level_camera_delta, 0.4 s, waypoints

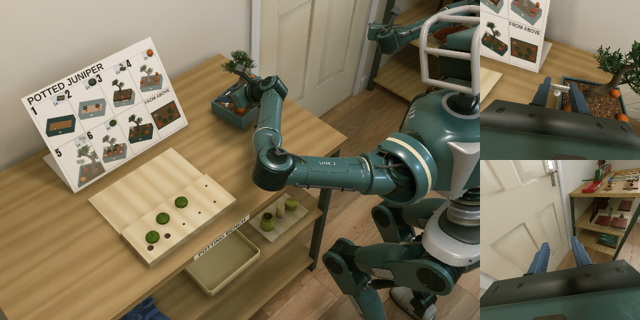R 505 1007 1570, 15 30 94, 99 -4 -15, 42. L -45 1000 1179, -64 55 54, 65 1 76, 35. Base. Camera 1957, 0 74 67, 100 0 0

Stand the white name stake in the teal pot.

R500500500 L504510549501499500497 B500500500
